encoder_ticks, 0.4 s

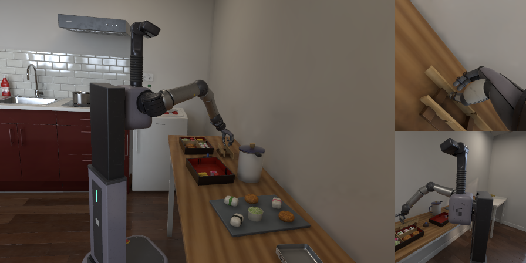R joints 112 3 19 72 96 36 -79, 639 -122 52, 0 0 -100, 86 -52 0, 12, tips 13 27 105, 20 52 106, 6 52 105, -8 34 55. Torso joints 820. Base. Camera -617 -1304 557, 63 74 -25, 77 -63 7
3317,2077,2260,2862,3139,2457,1150,12,13,27,105,20,52,106,6,52,105,-8,34,55,820,0,0,2048

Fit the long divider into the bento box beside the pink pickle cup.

3294,2070,2254,2847,3127,2450,1164,12,13,27,105,20,52,106,6,51,105,-8,34,55,820,0,0,2048
